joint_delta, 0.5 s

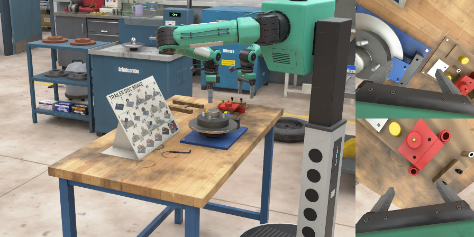R joints 80 49 -116 121 65 -66 13, 424 -217 106, 0 0 -100, 91 -41 0, 98. L joints 83 34 -111 120 72 -71 -56, 433 108 152, 0 0 -100, 56 -83 0, 102. Torso joints 836. Base. Camera -921 2082 806, 59 -75 -30, -78 -62 0

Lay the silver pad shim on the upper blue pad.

R500501500501500500500500 L413380543397456470916500 B500500500
